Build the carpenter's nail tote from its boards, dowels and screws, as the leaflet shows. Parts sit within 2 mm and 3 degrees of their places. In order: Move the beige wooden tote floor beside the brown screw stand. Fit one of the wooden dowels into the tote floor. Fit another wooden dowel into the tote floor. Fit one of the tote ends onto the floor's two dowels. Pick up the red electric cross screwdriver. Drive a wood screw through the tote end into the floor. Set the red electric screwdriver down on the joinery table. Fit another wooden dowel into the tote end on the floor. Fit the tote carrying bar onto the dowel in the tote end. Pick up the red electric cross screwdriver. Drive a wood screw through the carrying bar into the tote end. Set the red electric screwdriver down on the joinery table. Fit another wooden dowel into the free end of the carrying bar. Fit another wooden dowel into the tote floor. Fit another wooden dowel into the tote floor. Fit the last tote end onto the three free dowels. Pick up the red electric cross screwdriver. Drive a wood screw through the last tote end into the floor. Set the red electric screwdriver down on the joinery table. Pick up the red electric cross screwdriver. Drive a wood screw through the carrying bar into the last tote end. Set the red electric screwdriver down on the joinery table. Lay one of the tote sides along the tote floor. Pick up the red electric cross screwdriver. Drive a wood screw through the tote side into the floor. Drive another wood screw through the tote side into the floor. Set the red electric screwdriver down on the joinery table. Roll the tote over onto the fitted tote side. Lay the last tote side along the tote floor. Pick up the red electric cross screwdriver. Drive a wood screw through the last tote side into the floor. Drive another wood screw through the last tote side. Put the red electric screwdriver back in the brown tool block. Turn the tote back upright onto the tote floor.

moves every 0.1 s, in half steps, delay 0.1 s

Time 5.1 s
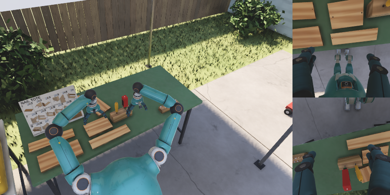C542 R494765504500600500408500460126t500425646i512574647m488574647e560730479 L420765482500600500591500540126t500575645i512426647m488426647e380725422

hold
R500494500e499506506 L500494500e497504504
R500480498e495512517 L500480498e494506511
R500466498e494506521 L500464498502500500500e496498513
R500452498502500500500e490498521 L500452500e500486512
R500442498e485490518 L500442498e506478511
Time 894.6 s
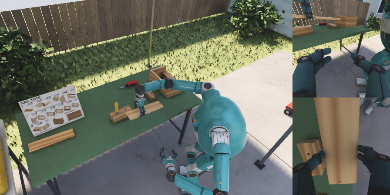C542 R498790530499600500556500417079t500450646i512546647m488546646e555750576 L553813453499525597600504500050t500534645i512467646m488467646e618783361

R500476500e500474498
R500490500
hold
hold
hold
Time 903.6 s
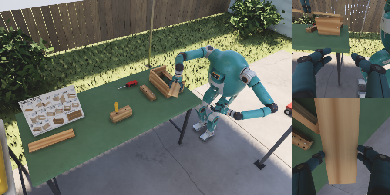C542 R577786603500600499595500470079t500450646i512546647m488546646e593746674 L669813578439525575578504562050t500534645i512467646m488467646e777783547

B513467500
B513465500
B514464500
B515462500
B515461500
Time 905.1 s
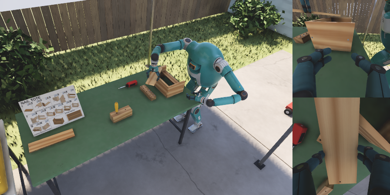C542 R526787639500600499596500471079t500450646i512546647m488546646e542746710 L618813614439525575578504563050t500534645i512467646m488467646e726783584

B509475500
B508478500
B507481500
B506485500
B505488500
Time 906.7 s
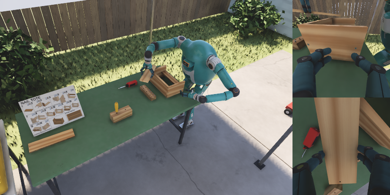C542 R515786647501600499595499470079t500450646i512546647m488546646e530747720 L606813623439525575578505562050t500534645i512467646m488467646e714783592

R514464500477514480500t500546487i500462492m500462493 L495452473488504524500t500523500i500477500m500477500
R516464499477516478500t500547486i500461491m500461492 L493444468485506528500t500524500i500475500m500475500
R517462497477516478500 L494440464482506531500t500518500
R519462497475516480500t500546487 L492442466484506532500
R519464497475516480500 L489444472484506532500e483504493
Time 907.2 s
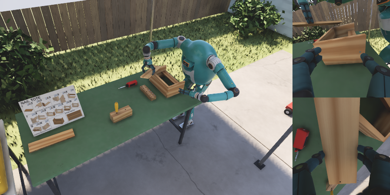C542 R519776646517596476588474460078t500451645i512546647m488546646e527749729 L605799614437520575576533556108t500563646i512438647m488438647e713784592

R518466499477516478500 L484446477484506532500
R518472499478514476500 L480452484485506530500
R516480499478512476500 L477460492485506530500
R515486496478512474500 L474464500482506531500
R515488496478512472500 L471464503484506532500
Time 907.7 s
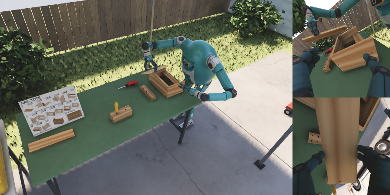C542 R525769645532583453574448458078t500451645i512546647m488546646e525756737 L600786610437513576566561544112t500565646i512437647m488437646e706788590

R516490499478510472500 L469466505484506532500
R516492499478510472500 L466470508485506530500
R517496497478512472500 L463474514485506530500
R517498497480512472500e505544531 L460476520485506530500e454516494
R517500497480510472500e509546530 L455480527485506530500
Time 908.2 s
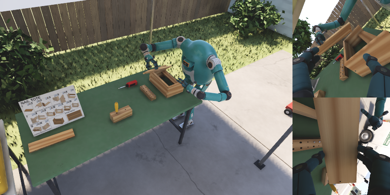C542 R529766644544561435553423464078t500451645i512546647m488546646e526768745 L591777612438507579547583530112t500565646i512437647m488437646e694794589

R517502497478508472500e512552524 L447482536485506530500
R519508497481506470500e517556519 L440484543483506530500
R519512497481504470500e522558514 L439488548483506530500
R519514495481504470500e526560513 L439490548484506532500
R519518495481504468500 L441492547485504530500
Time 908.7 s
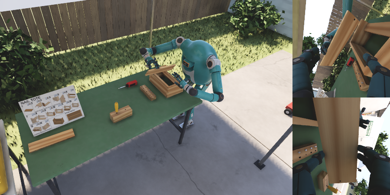C542 R534767643553535422527407477078t500451645i512546647m488546646e531783750 L575773623442502582523597513112t500565646i512437647m488437646e675799590

R519520497481504468500 L451492538488504524500
R519518497481504468500 L465494528491504519500
R519520495483504471500 L481498515
R517518495484504473500
R511510498489502484500
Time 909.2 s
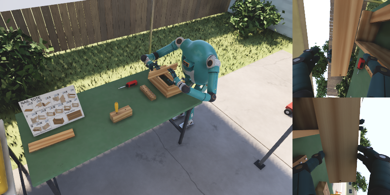C542 R539772642556505417499400493078t500451645i512546647m488546646e541799751 L565772631445500583506600504112t500565646i512437647m488437646e665802592

hold
R500500500500500498500
R500500500
hold
hold
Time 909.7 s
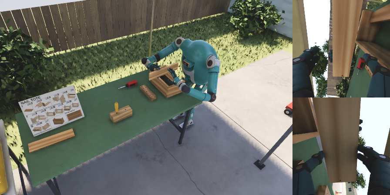C542 R540773642555500417494400496078t500451645i512546647m488546646e542801751 L566772631445500583506600505112t500565646i512437647m488437646e665802592

L500500500500500502500
L495502507
L484504522
L474506536500502500500
L468508543500504502500
L468506543
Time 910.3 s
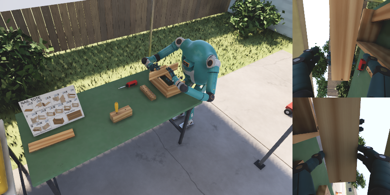C542 R540773642555500417494400496078t500451645i512546647m488546646e542801751 L561773637446499584505600504112t500565646i512437647m488437646e660804594

L473504540
L480500533
L483500530
L486500522e486496500
hold
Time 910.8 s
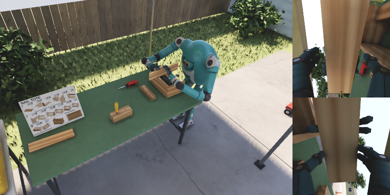C542 R540773642555500417494400496078t500451645i512546647m488546646e542801751 L555773646446499584505600504112t500565646i512437647m488437646e654804596

L500500502
L502500500
hold
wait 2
L500500498
hold
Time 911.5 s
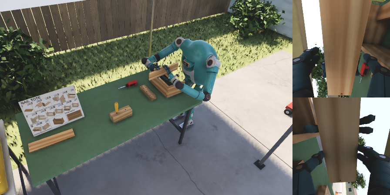C542 R540773642555500417494400496078t500451645i512546647m488546646e542801751 L555773646446499584505600504112t500565646i512437647m488437646e654804596

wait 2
Lt500491500i500508500m500509500
Lt500487500i500512500m500513500
L500500500500502500500i500512500m500513500
Lt500493500i500512500m500512500
Lt500496500i500512500m500512500
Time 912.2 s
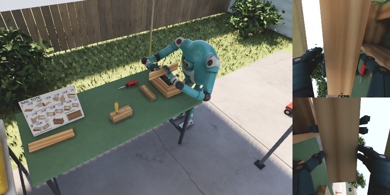C542 R540773642555500417494400496078t500451645i512546647m488546646e542801751 L555773646447499585505600504088t500554646i512448647m488449646e654804596

Lt500496500i500505500m500506500
Lt500502500m500503500
Lt500491501i500508500m500509500
Lt500480500i500516499m500516499
Lt500476499i500518499m500519499
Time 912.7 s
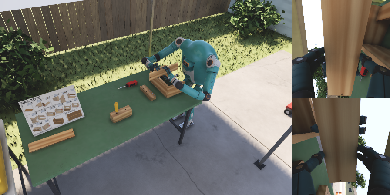C542 R540773642555500417494400496078t500451645i512545647m488546646e542801751 L555773646447499585505600504080t500552646i512455647m488455647e654804596

Lt500474497i500522497m500524497
Lt500473497i500523497
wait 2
R500498500500500500500t500525497i500480498m500480498
Rt500501500i500500501m500500501
Rt500499500i500501500m500501500
R500500500t500498500i500503500m500503500
Rt500498500i500504500m500504500
Rt500495500i500508500m500508500
Rt500486500i500515500m500514500 L500500500
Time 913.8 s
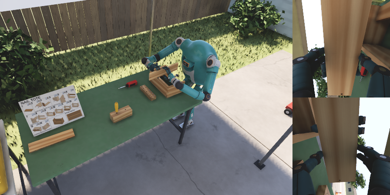C542 R540772642555500417494400496087t500446645i512549647m488549647e542801751 L555773646447499585505600504079t500551646i512455647m488455647e654804596

Rm500512500
Rt500494500
Rt500500501
Rt500502501
hold
hold
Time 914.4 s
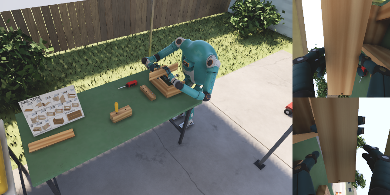C542 R540772642555500417494400496110t500436646i512563647m488562647e542801751 L555774646447499585505600504079t500552646i512456647m488456647e654804596

hold
R489500516
R477500537
R466500555
R461500562e495490542
R464500555
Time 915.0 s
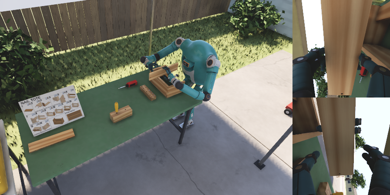C542 R535773650555500417494400496110t500436646i512563647m488562647e541800758 L555773646447499585505600504079t500552646i512456647m488456647e654804596

R473498540
R486500520
hold
R500500500
hold
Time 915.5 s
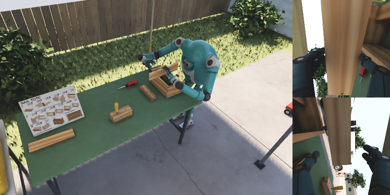C542 R530772657555500417494400496110t500436646i512563647m488562647e541799761 L555774646447499585505600504079t500552646i512456647m488456647e654804596

R502500502502500498500t500504500i500497500m500497500 L500498502498500498500
R499492516510504491500t500512500i500489500m500489500 L500492502496498485500
R499484530519508485500i500489500 L501484504493496472500
R499480540523510482500t500509500i500489500m500489500 L501480506490494466500
R501480543526512478500t500505500i500489500m500489500 L499480508490494464500
R499478544526512476500t500504500i500489500m500489500 L499480506490496464500
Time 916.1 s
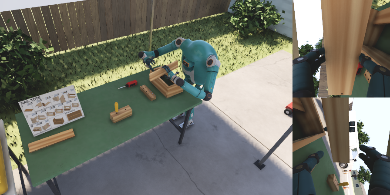C542 R529769664550506414482403483086t500448646i512551647m488550647e540794772 L555771647446515583525597499079t500552646i512456647m488456647e653792587

R499480544526510476500t500505500i500496500m500496500 L499480506490496464500
R499482544526510478500t500507500i500496500m500496500 L499482508492494464500
R500488545528510478500t500501500i500497500m500497500e498450559 L499484508490494466500
R501492543528512478500t500514499i500485498m500485498 L501488508490490466500
R499494542526512478500t500503500i500499500m500499500 L499490506489486468500
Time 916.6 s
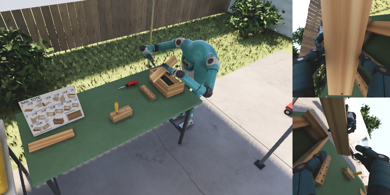C542 R529765676544519412460417462071t500454646i512541647m488541647e539782788 L554766649450539577555583493079t500552646i512456647m488456647e646774581

R499500542526510478500t500503500i500502500m500502500 L499494506489486468500
R499502542526510476500 L499494506489486468500
R499506542528510476500 L499496506487486467500
R499510542528510478500 L499496506487486467500
R499512540526510478500 L499496508489484468500
